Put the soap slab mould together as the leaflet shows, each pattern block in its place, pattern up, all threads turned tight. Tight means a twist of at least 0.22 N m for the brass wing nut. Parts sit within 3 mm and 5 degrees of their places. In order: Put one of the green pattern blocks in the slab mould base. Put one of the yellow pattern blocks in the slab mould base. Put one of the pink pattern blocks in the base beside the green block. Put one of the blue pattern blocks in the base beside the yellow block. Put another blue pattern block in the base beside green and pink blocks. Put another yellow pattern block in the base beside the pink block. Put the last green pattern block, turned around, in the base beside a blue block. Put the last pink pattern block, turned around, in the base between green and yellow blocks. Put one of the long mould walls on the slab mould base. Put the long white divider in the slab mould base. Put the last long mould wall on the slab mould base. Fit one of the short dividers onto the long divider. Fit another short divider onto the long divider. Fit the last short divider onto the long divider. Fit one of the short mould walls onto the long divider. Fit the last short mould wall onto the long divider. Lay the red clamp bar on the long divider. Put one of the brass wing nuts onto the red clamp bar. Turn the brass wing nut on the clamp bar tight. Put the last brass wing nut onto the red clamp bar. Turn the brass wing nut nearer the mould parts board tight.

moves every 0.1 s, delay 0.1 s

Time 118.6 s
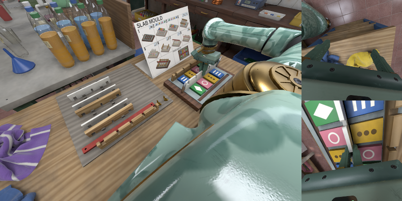C554 R572608376510599487435516574008e606542323 L382579146500600500403500477110e447523112 E452554

R500501500
R499501500
R499500501501500500500
R500500499506500504500
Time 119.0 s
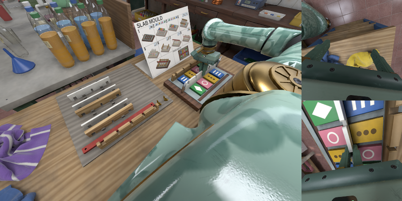C554 R572608376511599487435517574008e605542323 L382579146500600500403500477110e447523112 E452554

R501501498510499508500e516512476
R502502498509500508500
R501502498506500506500
R500501499503500503500
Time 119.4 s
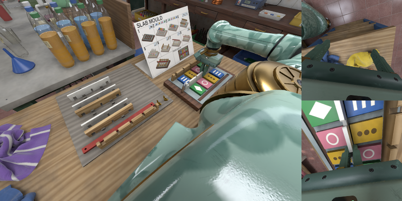C554 R572609375501600499434501575008e611546315 L382578146500600500403500477110e447523112 E452554

hold
hold
R500501500500500500510
hold
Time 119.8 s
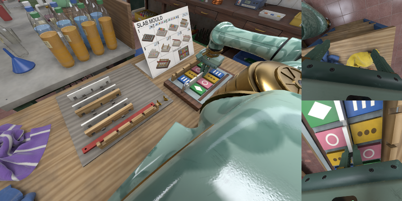C554 R572609375499600501434499575008e611546314 L382578146500600500403500477110e447523112 E452554

hold
hold
hold
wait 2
R501488500
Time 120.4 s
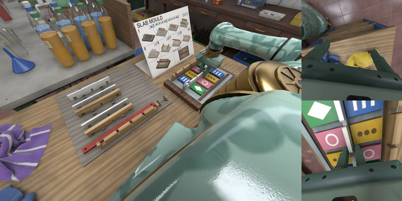C554 R572609375499600501434499575018e611546314 L382578146500600500403500477110e447523112 E452554

R500477499
R494472495e501495499
R487472490500500500510e500495500
R474474481e500491501
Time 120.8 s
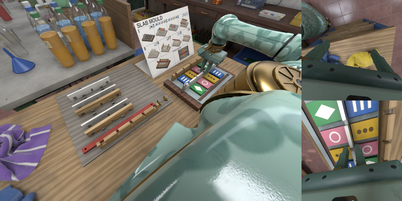C554 R571600374499600501434499575018e612544313 L382579146500600500403500477110e447523112 E452554

R462479472499501500500e498491505
R453486465e495493509
R448492463
R445497465499501500500
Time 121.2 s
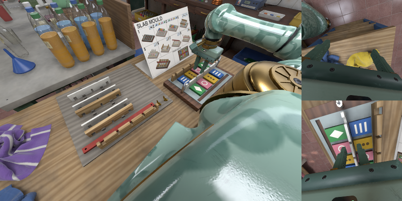C554 R554591361500600501435499576028e610540317 L382578146500600500403500477110e447523112 E452554

R442499469
R439501475
R436501480499501501500
R436501480
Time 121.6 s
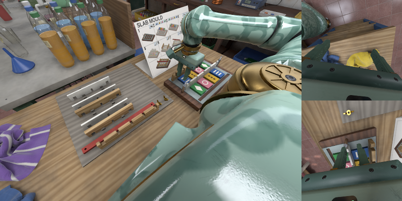C554 R529591349501600501436500577028e597537334 L382578145500600500403500477110e447522112 E452554

R437500476e445498543
R440500470500501501500e440494537
R443500466
R447500461
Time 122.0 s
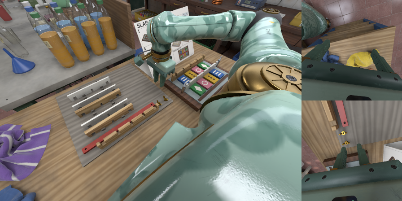C554 R504591338501600501437500578028e571536350 L382579146500600500403500477110e447523112 E452554

R452500458
R463502459499501501500
R474504461
R483508459
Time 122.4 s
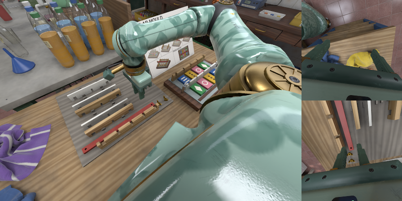C554 R486592321501600500438500578028e547534355 L382579146500600500403500477110e447523112 E452554

R489511457
R492514465
R493516475
R495514486
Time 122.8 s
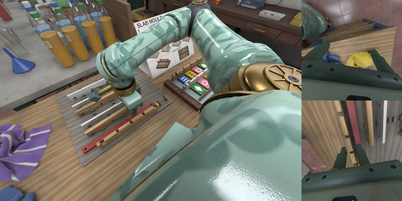C554 R481597305501600500438500578028e531537355 L382579146500600500403500477110e447523112 E452554

R497510494
R499506499
R500503500
hold
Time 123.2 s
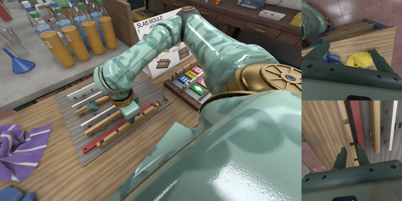C554 R480601302500600500438500578028e529539354 L382579146500600500403500477110e447523112 E452554

hold
hold
R501507500
R501516499
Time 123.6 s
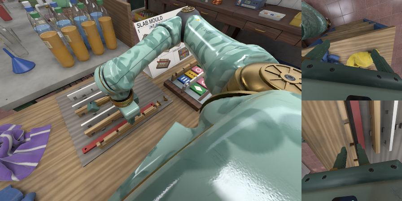C554 R480603302500600500438500578028e529540354 L382579146500600500403500477110e447523112 E452554

R501522499
R501524500
R501520500
R500515500
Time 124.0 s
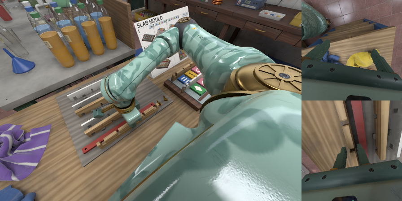C554 R480612302500600500438500578028e529547354 L382578146500600500403500477110e447523112 E452554

R500508500
hold
hold
R500500500500500501472
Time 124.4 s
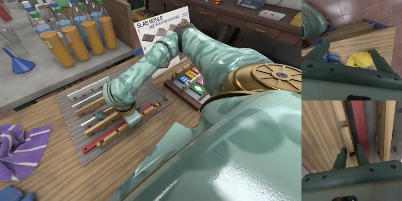C554 R480614302500600500438500578028e530548354 L382579146500600500403500477110e447523112 E452554

hold
R501500500500500500500
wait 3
R501488500
R502474502
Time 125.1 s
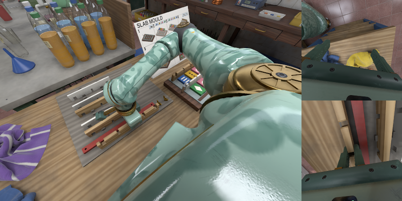C554 R480614302500600500438500578014e530547354 L382579146500600500403500477110e447523112 E452554

R505461507
R508454514499500499500
R507455524
R504462533499500499500
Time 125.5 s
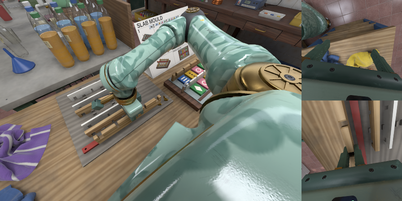C554 R483597307500600499438501578014e538534355 L382579146500600500403500477110e447523112 E452554

R506473537499500499500
R510482537
R522489537499500499500
R533493539
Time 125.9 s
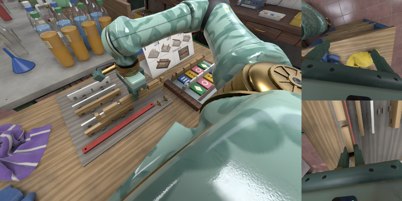C554 R486586322501600497437503578014e554531354 L382579146500600500403500477110e447523112 E452554

R544497540499499499500
R553499540499499498500
R559500535
R561500530500500498500
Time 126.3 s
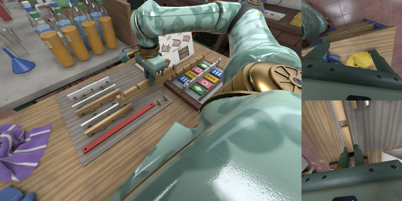C554 R506585339502600495437505577014e580535346 L382578146500600500403500477110e447523112 E452554

R564499523499500498500
R566499517499500498500
R568499510499499498500
R569499504499499497500e540509451
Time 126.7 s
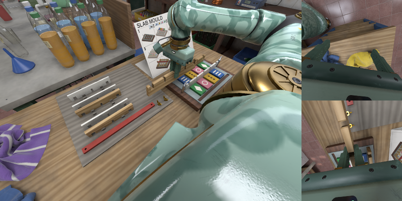C554 R533585348503600494436507577014e602539327 L382578146500600500403500477110e447523112 E452554

R569499499498500497500e536510448
R567500497498500497500e529509449
R564503503498499497500e520506458
R559508512498499498500e513503468
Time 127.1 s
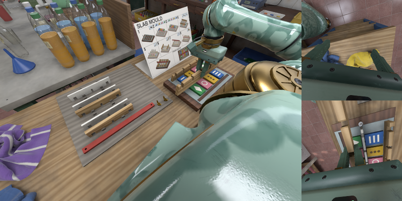C554 R561586348505599491436510576014e615543307 L382579146500600500403500477110e446523112 E452554

R553518519498500498500e506510481
R547526521499500497500
R534528516
R521526509
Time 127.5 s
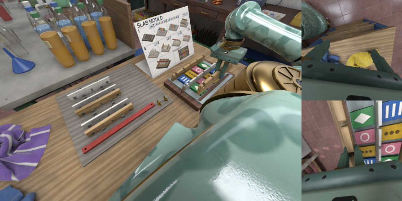C554 R583594356507599488435514575014e616549301 L382578145500600500403500477110e447523112 E452554

R510520504500500499500
R504513502e498511499
R501507502
R500503501
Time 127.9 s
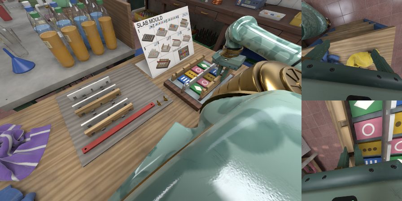C554 R587602358508599488435514575014e615554300 L382579146500600500403500477110e447523112 E452554

R500501500
hold
hold
R499507501501499501500
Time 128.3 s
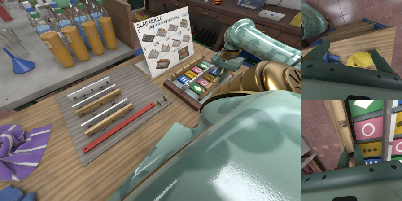C554 R587603358508599488435514575014e615554300 L382579146500600500403500477110e446523112 E452554

R499514501
R500513501500499501500
R500507500
R501502501
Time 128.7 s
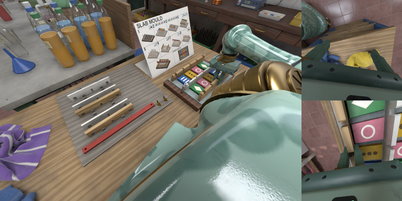C554 R586608358507599489434513574014e615557300 L382579146500600500403500477110e446523112 E452554

R501501501
R501501501501500500500
hold
R499500500
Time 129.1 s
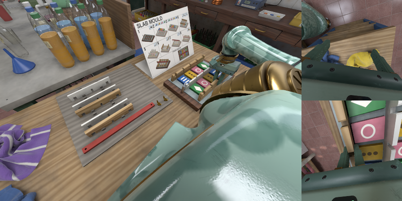C554 R587609359507599490434512574014e615558300 L382579146500600500403500477110e447523112 E452554

R499500501501500500500
R500501500504499503500e499513490
R501502499508499506500
R501503498507500507500
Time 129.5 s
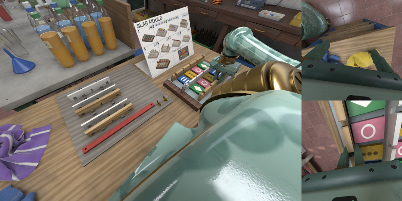C554 R587609359503600496434505575014e614563295 L382579146500600500403500477110e447523112 E452554

R501502498505500505500
hold
R500501500
hold
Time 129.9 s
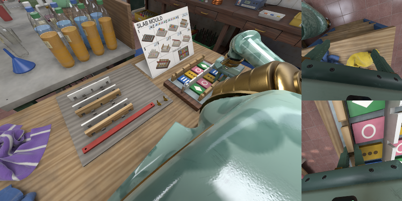C554 R587609358498600500434499575014e614566292 L382579146500600500403500477110e447523112 E452554

hold
R500501500500500500510
R500500500
hold
hold
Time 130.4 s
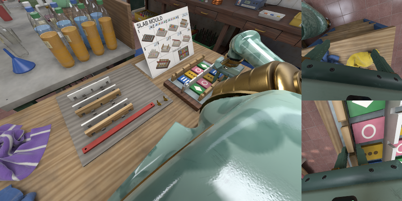C554 R587610358498600500434499575024e614566291 L382579146500600500403500477110e447523112 E452554

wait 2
R500488500e502494502
R499477500e504486505
R493472500e506480506
R484472501e505477511
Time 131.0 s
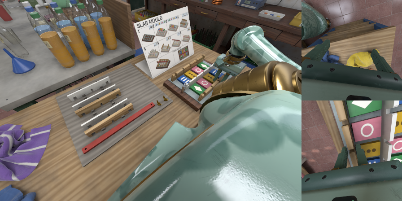C554 R586603358498600500434499575024e615561293 L382579146500600500403500477110e447523112 E452554

R468475502e502475520
R453479503500500500500e497476530
R442486503500501500500e492480537
R437493503e486482543
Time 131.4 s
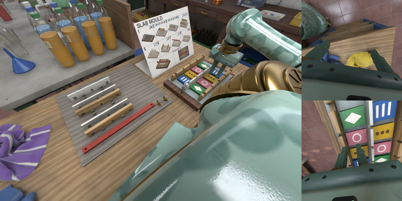C554 R571593359499600501434499575024e614551305 L382579146500600500403500477110e447523112 E452554

R435497503e479485547
R434500503
R434500503
R434501502500501501500
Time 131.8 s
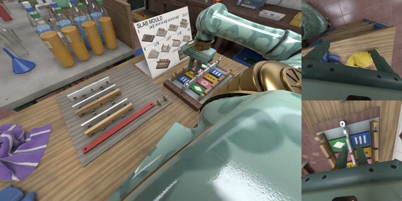C554 R543592360500600500435500576024e603543326 L382579146500600500403500477110e446523112 E452554

R434500503
R434500503
R434500502
R434500503501501501500
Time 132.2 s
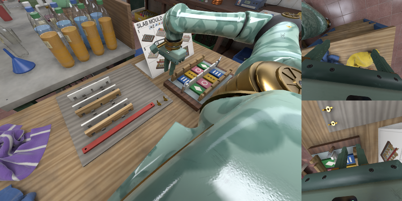C554 R515592360500600499435500576024e582535345 L382579146500600500403500477110e447523112 E452554

R434500503e438486527
R434500503e438486520
R434499504e437488514
R434500503
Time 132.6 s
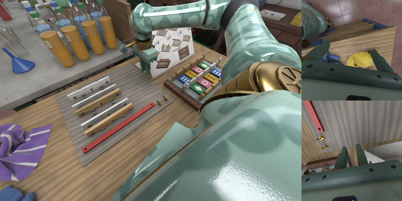C554 R486592361500600500436500577024e554530354 L382579146500600500403500477110e447523112 E452554

R435501504501501500500
R434500504
R435501504
R436504503
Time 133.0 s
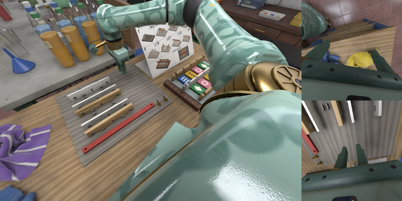C554 R458592362501600499437501577024e525529353 L382579146500600500403500477110e447523112 E452554

R441510503501501501500
R448516504
R461519504
R475519503
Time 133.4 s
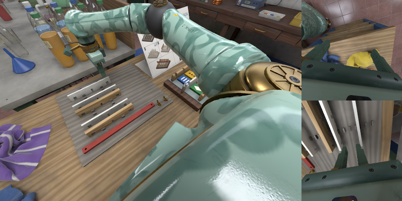C554 R434598363501600499437501578024e501536344 L382579146500600500403500477110e447523112 E452554

R488514503
R496509503
R499505502
R500503502
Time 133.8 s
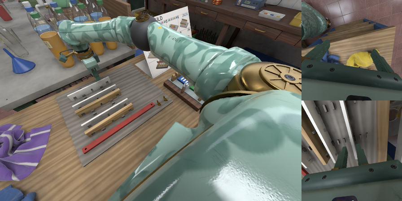C554 R429604363500600500437500578024e497540341 L382579146500600500403500477110e447523112 E452554

hold
hold
hold
hold
R498506499
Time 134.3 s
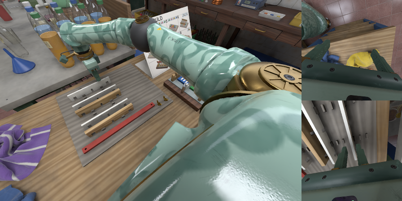C554 R429604364500600500437500578024e497540341 L382579146500600500403500477110e447523112 E452554

R497513498499499500500
R498518498
R499519499
R500517499
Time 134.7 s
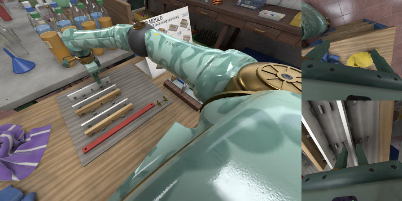C554 R428611363500600499437501577024e494544338 L382579146500600500403500477110e447523112 E452554

R501513500
R501507500
hold
hold
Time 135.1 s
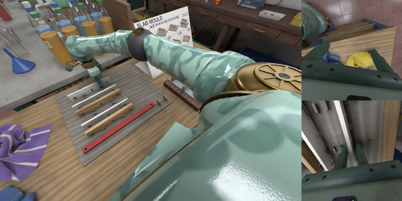C554 R428615363500600499437501577024e494547338 L382579146500600500403500477110e447523112 E452554

R500499500501500500476
hold
R500499500500500500500
hold
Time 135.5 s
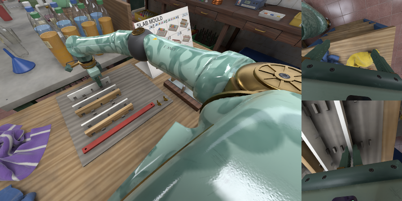C554 R428615363500600500437500577007e494547338 L382579146500600500403500477110e447523112 E452554

hold
hold
R501488499
R503475500500501500500e507482507
R509462500500503500500e514473513
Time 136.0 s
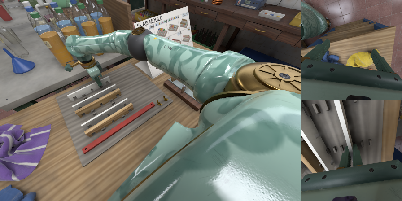C554 R428612363500600500437500577007e496543339 L382579146500600500403500477110e447523112 E452554

R516453499500505500500e523469517
R527451499499508500500e534467520
R538455499499512500500
R547469498499515500500
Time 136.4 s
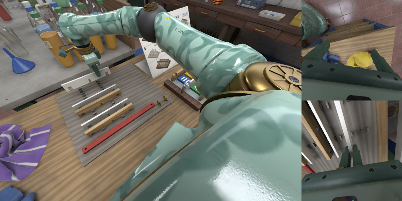C554 R437592363500600500445500583007e510529348 L382579146500600500403500477110e447523112 E452554

R553482497499516500500
R559492497499518499500
R564497497499520499500
R566499496499521499500
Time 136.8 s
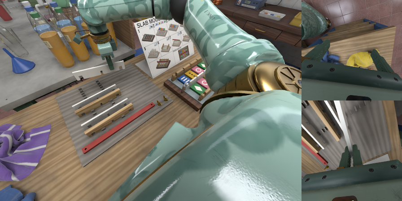C554 R460586361500600500467500595007e536524354 L382578146500600500403500477110e447523112 E452554

R566499496500521499500
R566499496500520499500
R567500496499520499500
R567500497499521499500
